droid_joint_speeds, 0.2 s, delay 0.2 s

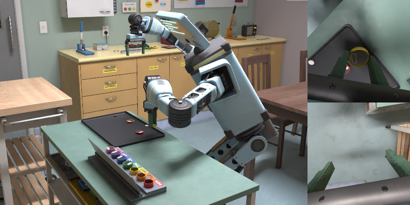R joints 156 49 -97 82 -70 111 -95, 524 -343 334, 1 0 -100, 76 65 1, 110. L joints 99 62 -63 135 86 -102 53, 377 258 82, 1 0 -100, 30 96 0, 40. Torso joints 336. Base. Camera 271 1922 702, 6 -95 -29, -100 -6 0

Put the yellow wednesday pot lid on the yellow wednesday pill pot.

[0.00, 0.00, 0.00, 0.00, 0.00, 0.00, 0.00, 0.00, -0.13, 0.56, 0.13, -0.33, 0.08, 0.14, -0.77, 0.68, 0.000, 0.000, 0.000, 0.00]
